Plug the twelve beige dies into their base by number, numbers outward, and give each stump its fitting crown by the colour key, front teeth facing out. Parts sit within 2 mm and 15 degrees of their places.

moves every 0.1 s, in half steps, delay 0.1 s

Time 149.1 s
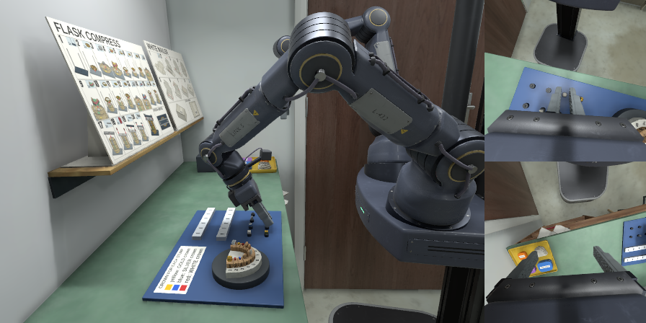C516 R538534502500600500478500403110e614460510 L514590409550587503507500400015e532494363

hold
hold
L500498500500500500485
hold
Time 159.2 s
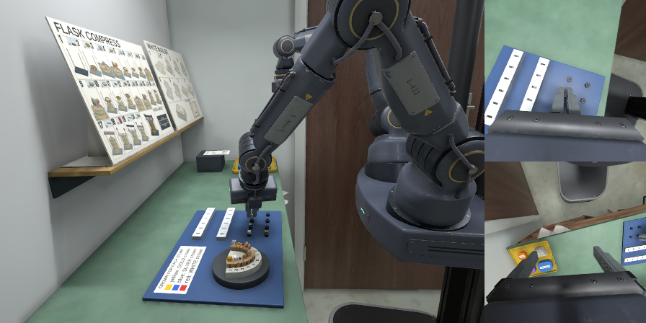C516 R538534502500600500478500403110e614461510 L503589421494587549599500511005e546480359

L502474498
L501466486
L502462470e529484478
L499458444
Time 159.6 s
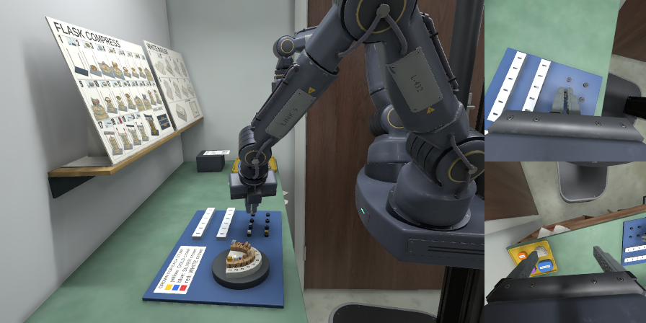C516 R538534502500600500478500403110e614461510 L503585420494587549599500511005e549477358

L497460420500498500500
L498466402
L500476394500498498500
L500484388500498498500
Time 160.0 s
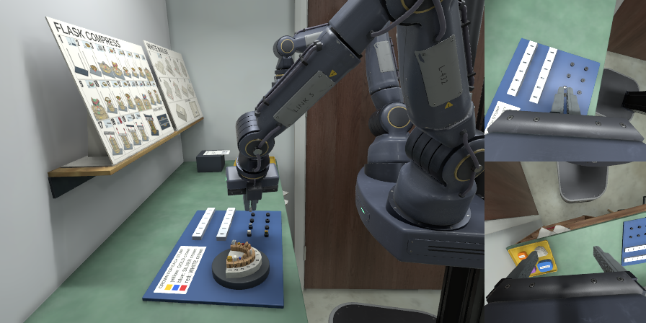C516 R538534502500600500478500403110e614460510 L502577405494587549599501512005e559473351

L498490388500498500500
L498498400500498500500
L499504416500498500500
L500514438
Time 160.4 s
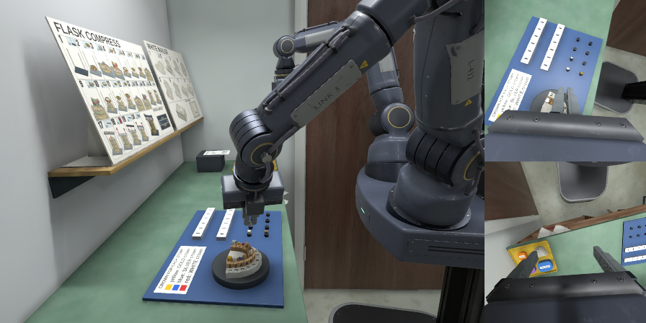C516 R538534502500600500478500403110e614460510 L502575382493587550599500513005e565473346

L500520464
L501522482
L502522494
L502514502
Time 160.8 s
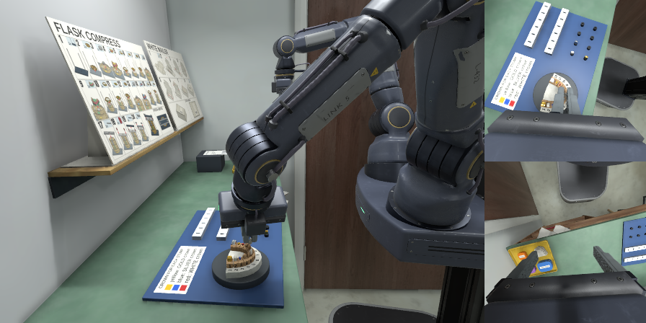C516 R538534502500600500478500403110e614460510 L501579373493587550599500514005e564475343

L502504502
hold
hold
L502500500
L502502500
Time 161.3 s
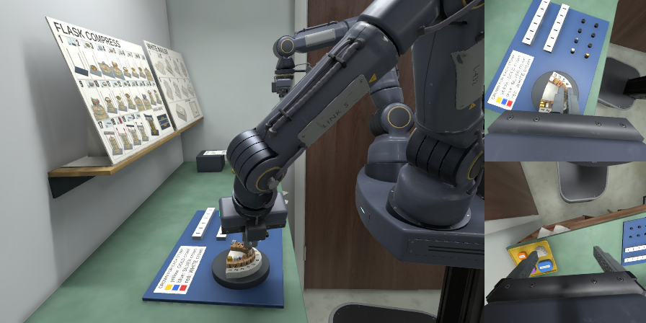C516 R538534502500600500478500403110e614460510 L501581373493587550599500514005e563476342

L502504500
L502504500
L500502502
L500502502
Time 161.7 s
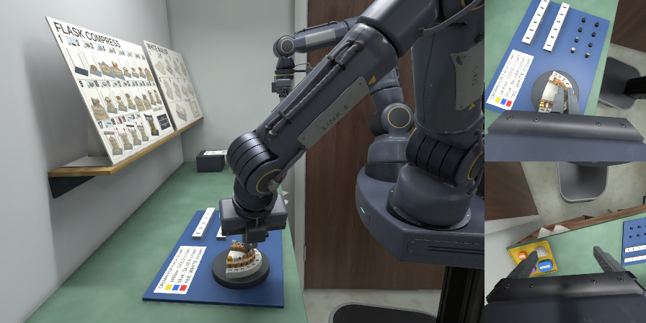C516 R538534502500600500478500403110e614460510 L501581373493587550599500514005e562476342

L502504500
L504506498
L504510500
L502510500
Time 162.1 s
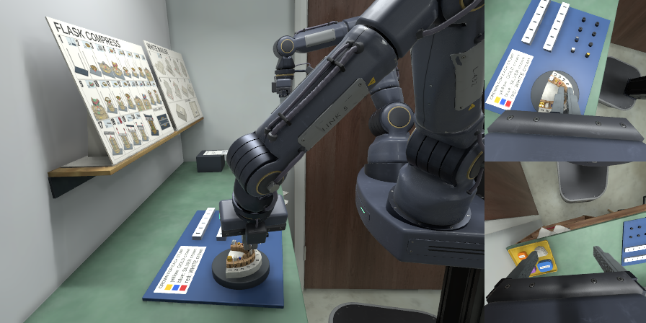C516 R538534502500600500478500403110e614460511 L501582373493587550599500514005e562477342

L502510500
hold
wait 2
L502504500498500500510
L502500500498500500507
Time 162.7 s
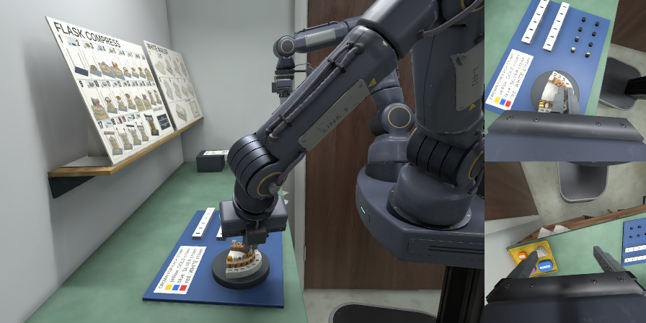C516 R538534502500600500478500403110e614460511 L501582373493586550599500514005e562477342

L502498500
hold
hold
hold
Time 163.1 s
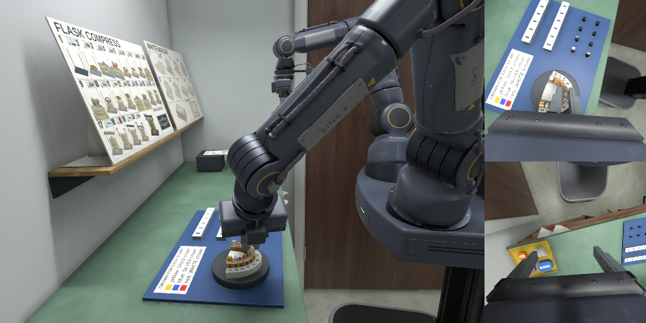C516 R538534502500600500478500403110e614461510 L501582372493587549599500514016e562477342

hold
hold
L502486500e508498496
L500474504
L501468518500500500503
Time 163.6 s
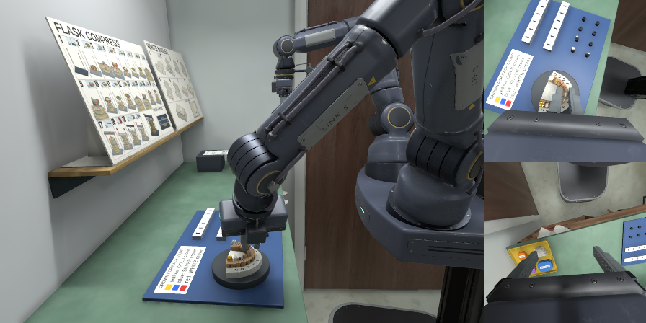C516 R538534502500600500478500403110e614460510 L501581373493587549599500514012e562476342

L500472538
L502484570500502500500
L500496598500504500500
L500514612500506500500
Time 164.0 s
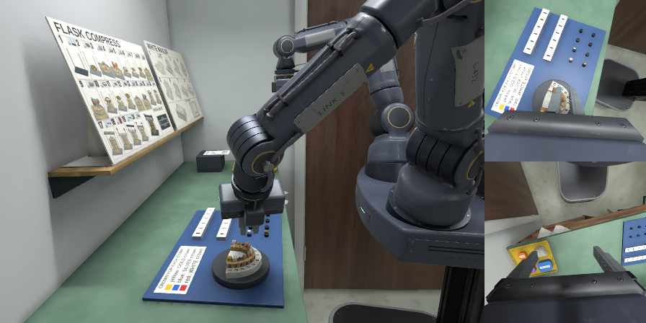C516 R538534502500600500478500403110e614460510 L501576380493587549599500513015e564474345

L500528602500506500500
L502538578502504500500
L501540546
L501536520
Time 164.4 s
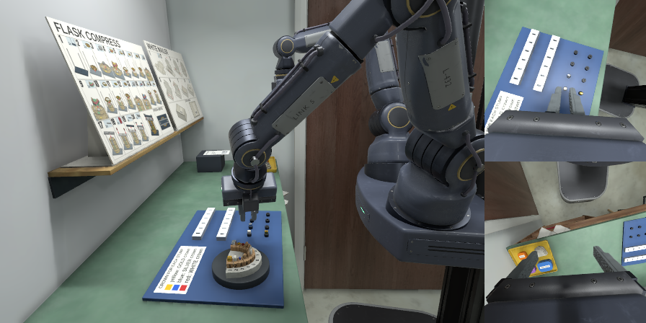C516 R538534502500600500478500403110e614460510 L501581401496587549600500509015e556476350

L502528506
L502514500
hold
hold
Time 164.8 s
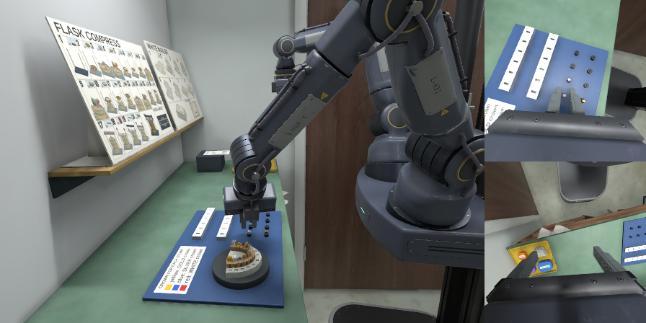C516 R538534502500600500478500403110e614460510 L501588404496587550600500509015e551479350

hold
L502506498
L502512498
L502514500
L502508500
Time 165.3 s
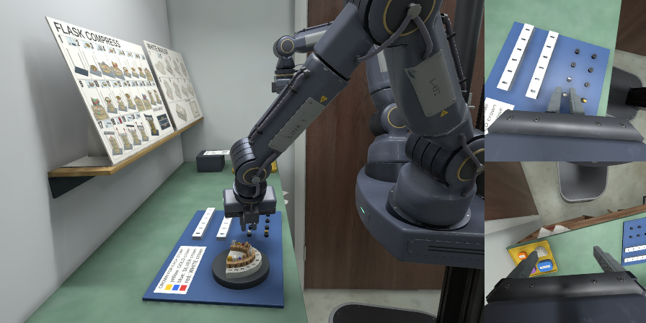C516 R538534502500600500478500403110e614460510 L501589403495587550600500509015e550480350

L502504500
hold
hold
L502498500500500500485
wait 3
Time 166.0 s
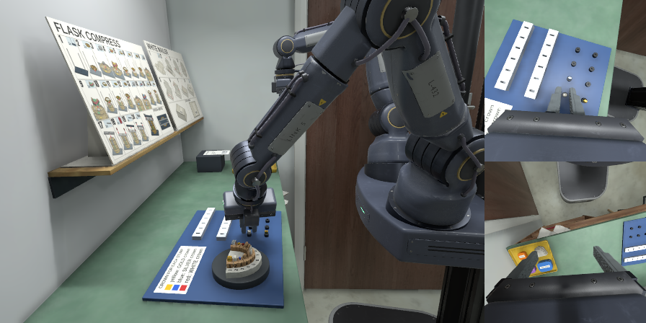C516 R538534502500600500478500403110e614460510 L501590403496587550600500509015e550481350

hold
hold
hold
L502494500
L502490500
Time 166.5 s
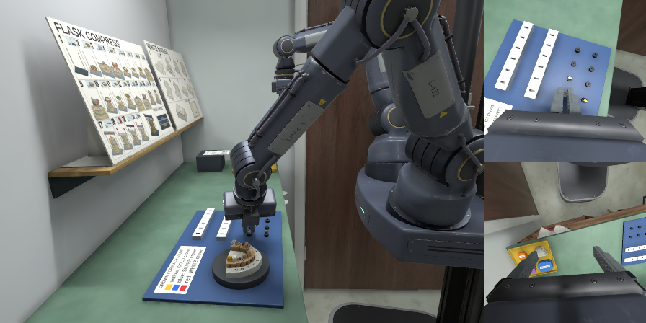C516 R538534502500600500478500403110e614460510 L501590403496587550600500509008e550481350

L502490500
hold
hold
hold
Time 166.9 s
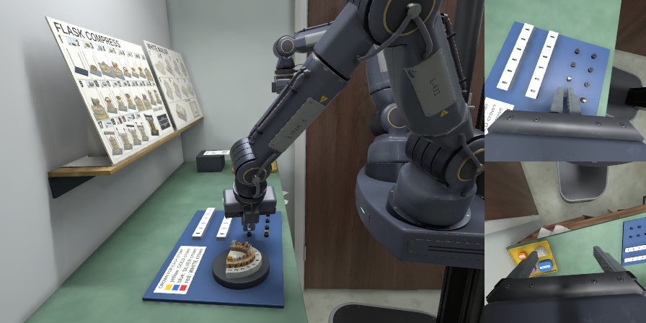C516 R538534502500600500478500403110e614460510 L501589403496587550600500509008e550480350

L500488500
L500476500500498502500
L500462492500490502500
L499456480500476500500
L496454460500456500500
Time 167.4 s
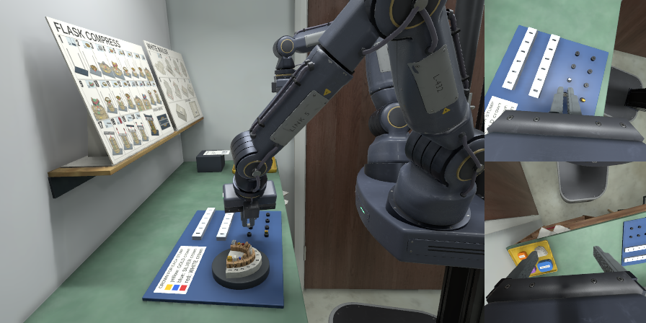C516 R538534502500600500478500403110e614460510 L500585403494586550599500512008e554477350

L491456444500440500500
L488466431500428500500
L488476425500420500500
L490490426500422500500
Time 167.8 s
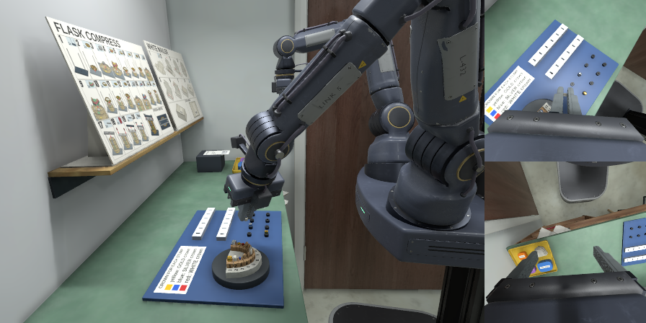C516 R538534502500600500478500403110e614460510 L498576392475586543586500550008e566469351

L490500436498434500500
L493512454498452500500
L496520472500470500500
L501524486500486500500
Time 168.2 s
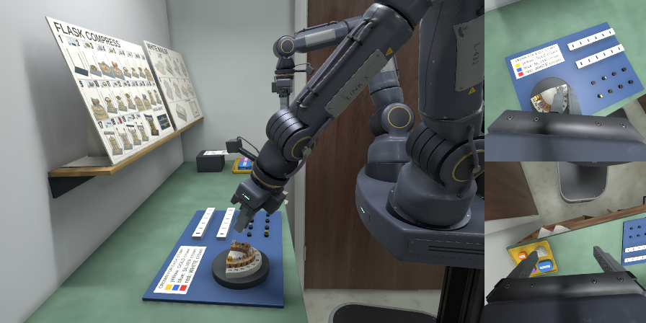C516 R538534502500600500478500403110e614460511 L496576379458587527553500585008e571466354

L502522496
L502514500
hold
hold
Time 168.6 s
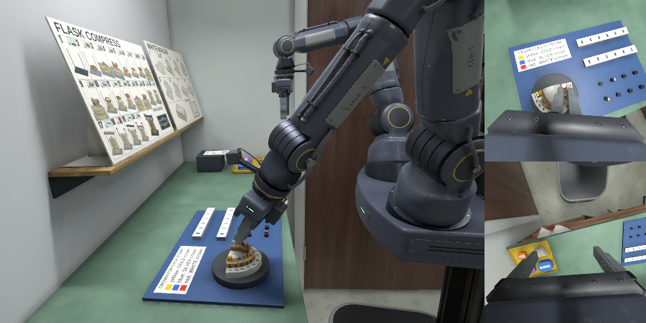C516 R538534502500600500478500403110e614460510 L496581377456587524548500588008e568467353

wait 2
L502500500
L502502500500498500500
L502504500
L502504500
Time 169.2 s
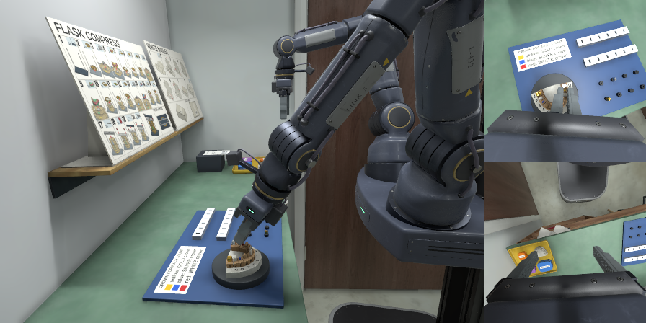C516 R538534502500600500478500403110e614460510 L496581377456587524547500588008e568467353

L502504500
L502504500
L504506500
L504508500
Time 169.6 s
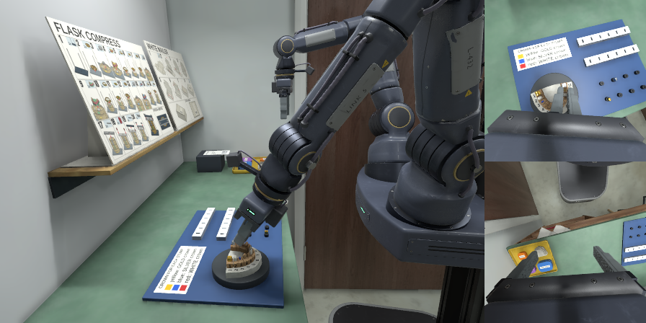C516 R538534502500600500478500403110e614460510 L496582377456587524547500588008e567468353

L502512500
hold
L502510500
hold
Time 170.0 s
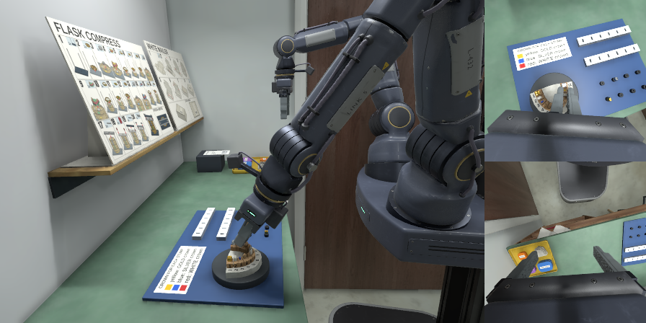C516 R538534502500600500478500403110e614460511 L496582377455586524547500588008e567468352

hold
L502504500500500500510
L502498500500500500506
hold
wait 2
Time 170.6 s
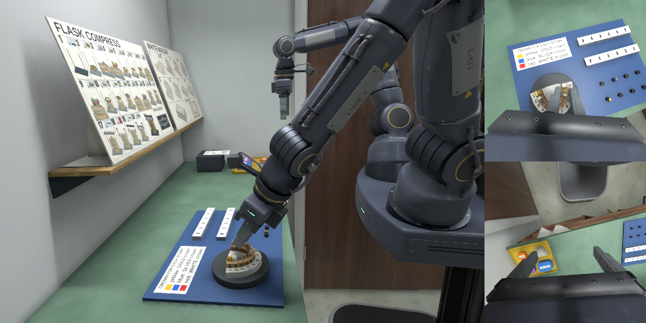C516 R538534502500600500478500403110e614461511 L496582377455586524547500588018e567468353

hold
hold
hold
hold
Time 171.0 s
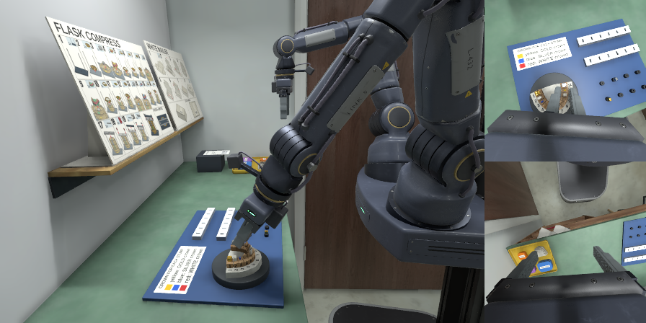C516 R538534502500600500478500403110e614460510 L496582377455586524547500588015e567468353

hold
hold
L502484500
L502472502500502500500
L503468510500510500500
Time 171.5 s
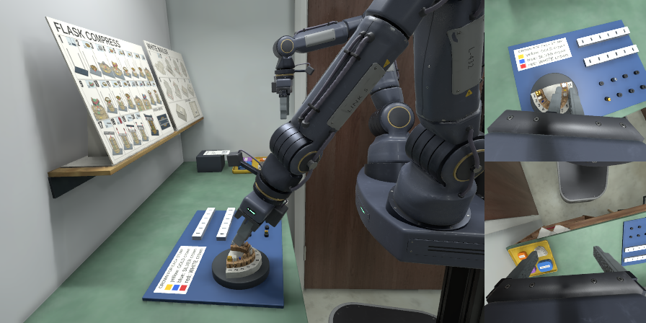C516 R538534502500600500478500403110e614460510 L496580377455586524547500588014e568468353

L503474522500522500500e514498495
L506482542500540500500e503506488
L511490559500556500500e489512487
L514496575500570500500e471518488
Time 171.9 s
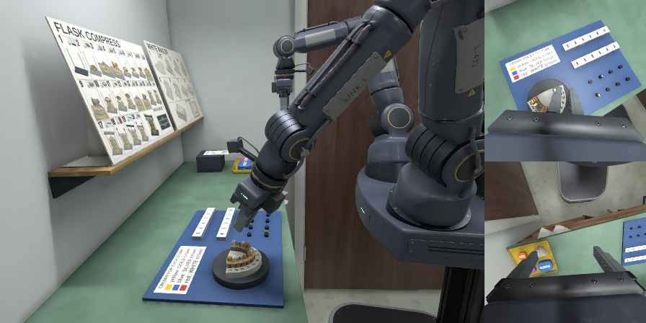C516 R538534502500600500478500403110e614461510 L497576383462587532565500576014e571467353

L515502579500578500500e457524488
L515510581500580500500
L517516581500580500500
L516520573500572500500
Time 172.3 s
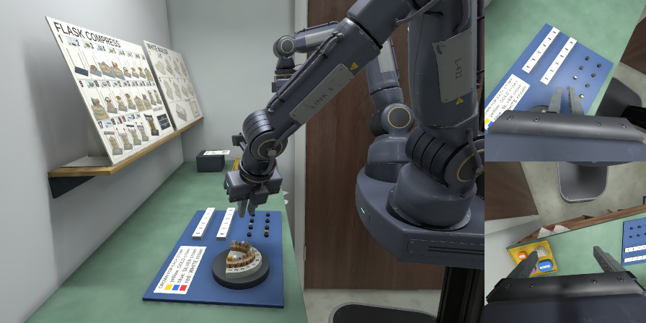C516 R538534502500600500478500403110e614461510 L500577400485587547596500530014e563471351

L513526561500562500500
L510530541502542500500
L507532526502526500500
L505530512500512500500
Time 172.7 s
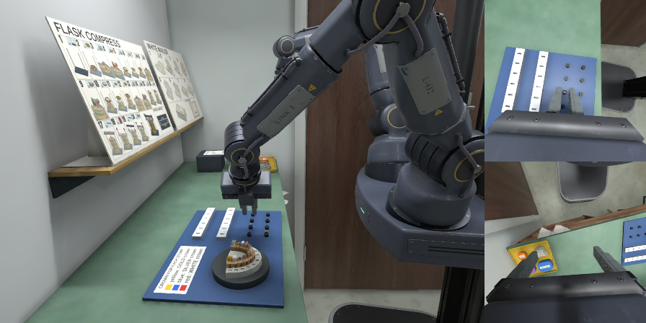C516 R538534502500600500478500403110e614461510 L502583411505587550600500490014e551479353

L502526504
L502516500
hold
hold
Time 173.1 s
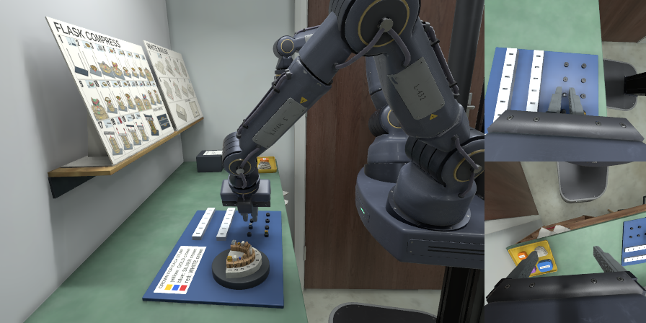C516 R538534502500600500478500403110e614461510 L502588412507587549599500487014e546482353

hold
L500506500
L500512500500498500500
L500514500
L502508500
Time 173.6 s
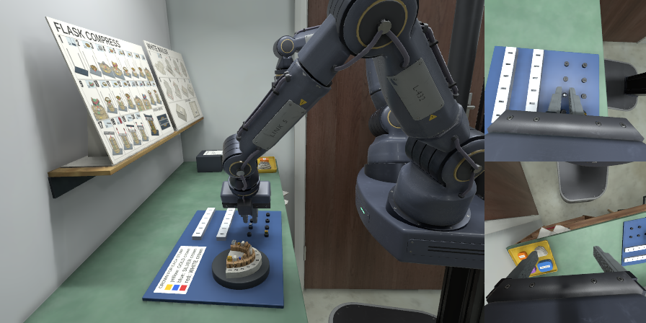C516 R538534502500600500478500403110e614461510 L502589412506587549599500488014e545483353

L502504500
hold
hold
L502498500500500502487
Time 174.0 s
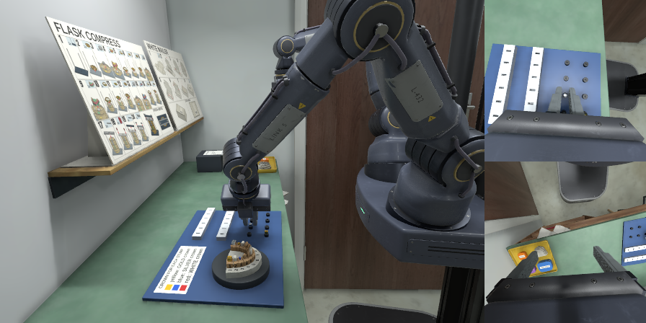C516 R538534502500600500478500403110e614461510 L502591412506587549599500488014e545484353

hold
hold
hold
hold
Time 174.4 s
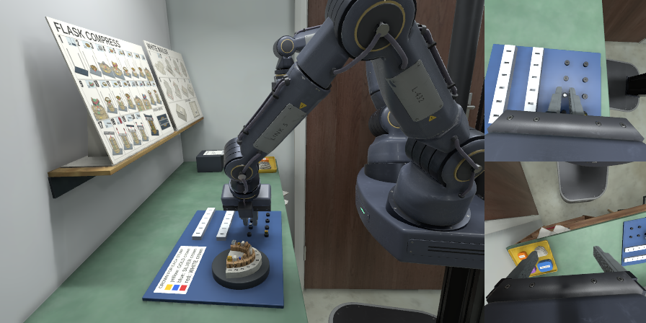C516 R538534502500600500478500403110e614461510 L502590412506587549599500488009e545484353

hold
L502498500500500496500
L500498500499500484500
L500496500496500470500
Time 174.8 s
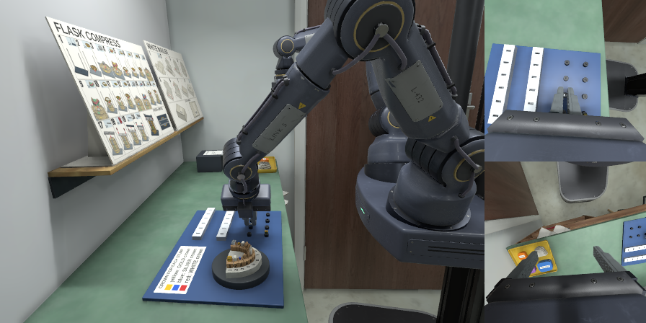C516 R538534502500600500478500403110e614461510 L502590412507587549599498488008e545484353

L498496500496500462500
L498496500496500460500e459538520
L498496500496500460500
L496496500494498464500
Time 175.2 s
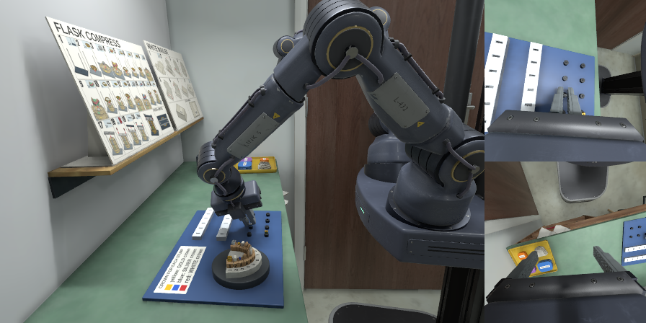C516 R538534502500600500478500403110e614461510 L502590412528584547596475488008e538489358

L498496500497498478500
hold
L498496500500500498500
hold
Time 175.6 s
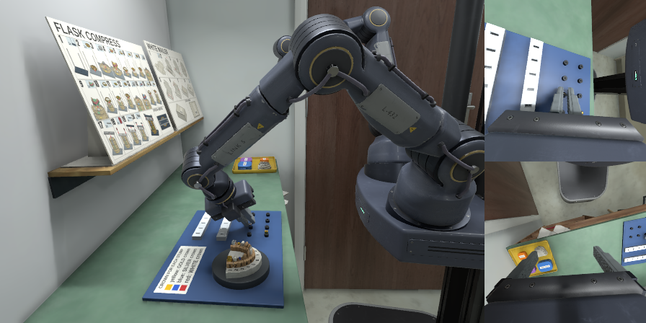C516 R538534502500600500478500403110e615461510 L502590412542579545590458489008e533495360

hold
R495500488500506498460
R488502473498516494460
R475508449495528488460
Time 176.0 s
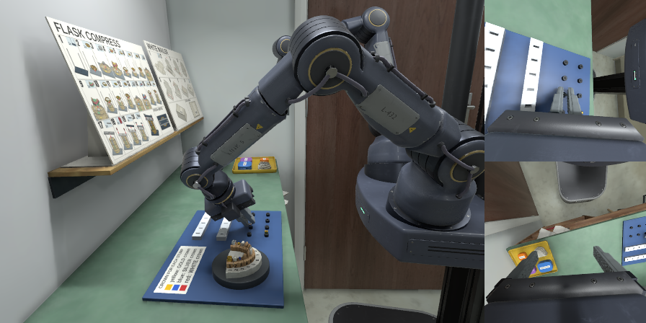C516 R537534500501600500475500403110e614461510 L502590412543579545590457489008e532495361

R464516430493540484500
R453526413491550482460
R451534405489554481460
R449540405487554483460
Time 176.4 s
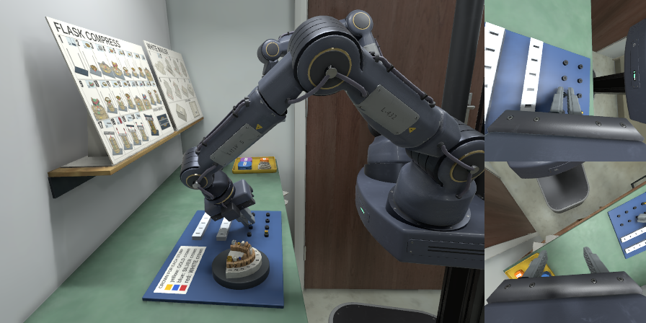C516 R529538485512599493447500415064e599463508 L502590412543578545590457489008e532495361

R446548403483558483460
R449550407481556485460
R447554405479556487472
R444560403479558489500
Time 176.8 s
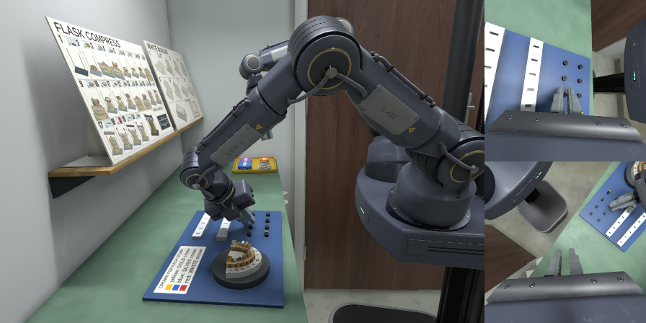C516 R517549465518595475418501443007e581469501 L502590412543578545590457489008e532495361

R447562407477558491500
R447566409476556495500
R447570409476556497500
R451568419478552499500
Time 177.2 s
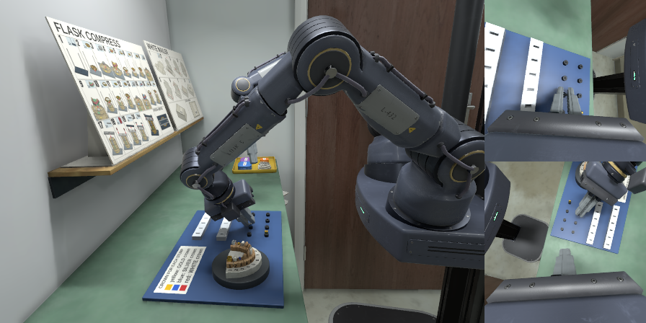C516 R506563445510589454402501481000e569477496 L502590412543578545590457489008e533495361

R458564430482546501500
R469556450486534503500
R482548469490520505500
R491546488496510504500
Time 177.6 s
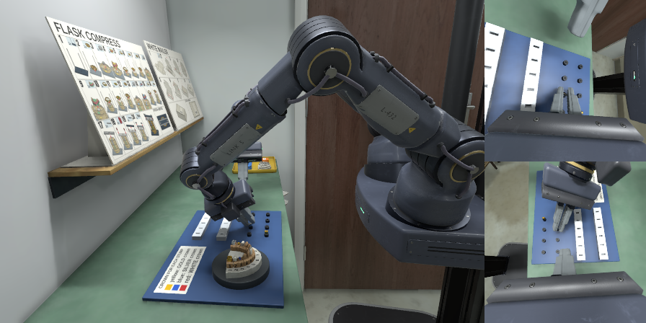C516 R498576431495583444400501509000e561484492 L502590412543578545590457489008e533495361

R498548498
R502550502
R502548502 L500498500500500504500
R502538502 L500498500503500518500
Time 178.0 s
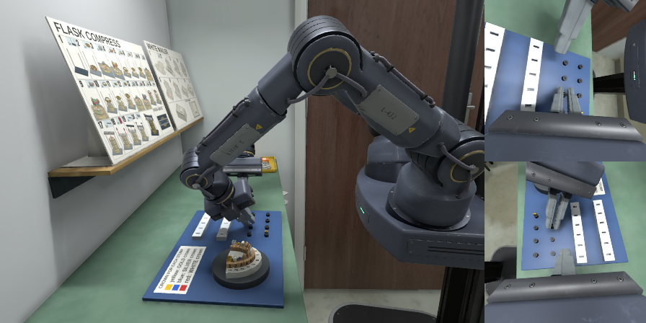C516 R497586431493582443401500512000e556489492 L502590412543578545590457489008e533495361

R502526502 L502500500504500532500
R502520502 L502500500504500538500
R502518502 L502502500504500538500
R500518500 L502502500504500536500
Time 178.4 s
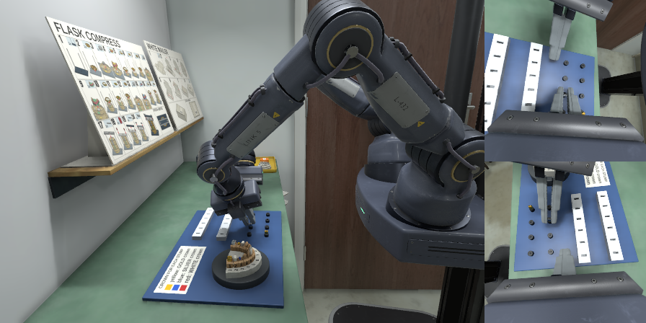C516 R497592431493582443401500512000e554493492 L502590412525584547597478488008e538489358

R502522500 L502502500504500534500
L502502500501500520500
R502524500
R502524500502500498500
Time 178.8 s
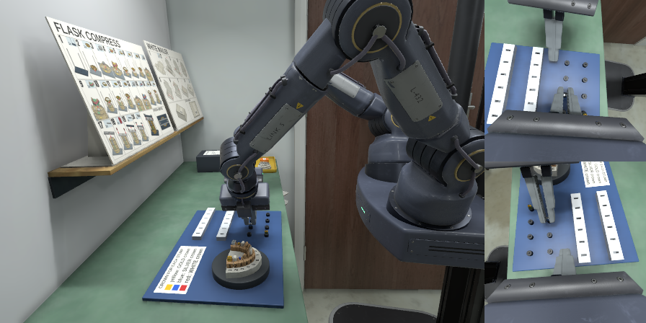C516 R497592431492581442401499512000e553494493 L502590412509587549599497488008e544484354

L502502500500500500500
hold
hold
L500500500500500500500
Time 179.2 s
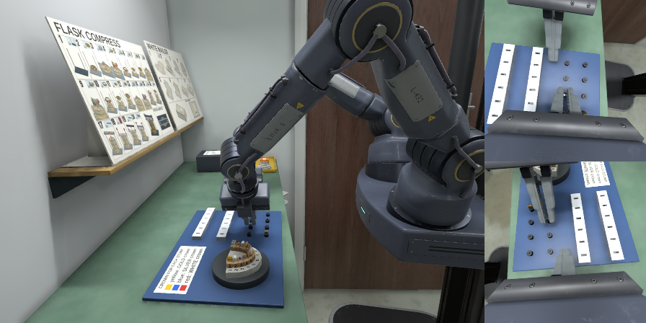C516 R497592431493581442401500512000e553494493 L502590412508587549599497488008e544484354

hold
hold
hold
hold
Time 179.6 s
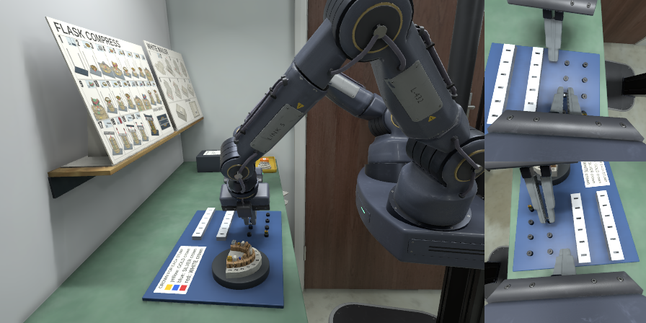C516 R497592431493581442401500512000e553494493 L502590412508586550599497488008e544484354

hold
hold
hold
L500500500500500500510
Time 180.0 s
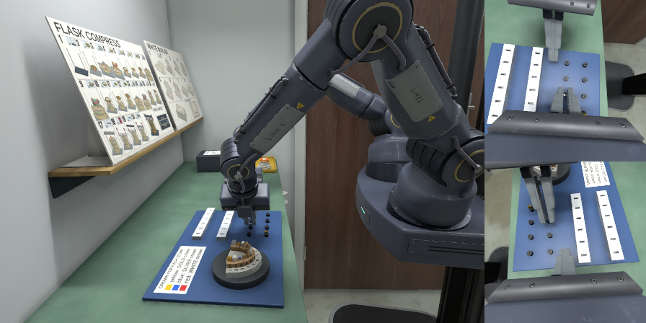C516 R497592431493581442401500512000e553494493 L502590412509586549599497488008e544484354

L500500500500500500505
hold
hold
hold
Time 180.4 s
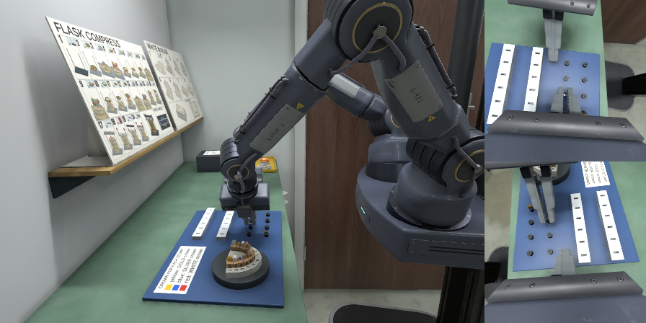C516 R497592431493581442401500512000e553494493 L502590412509586550599497488008e544484354

hold
hold
L502500500500500502500
L502500502500500506488
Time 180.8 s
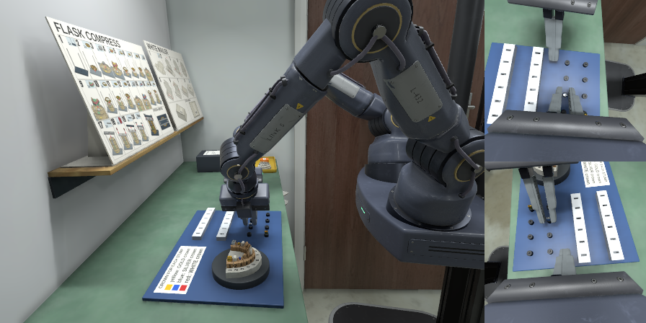C516 R497592431493581442401500512000e553494493 L502590412508586549599497488013e544484354

L502500502500500506500
L502500502
L500500502500500496500
L496500502499500488500
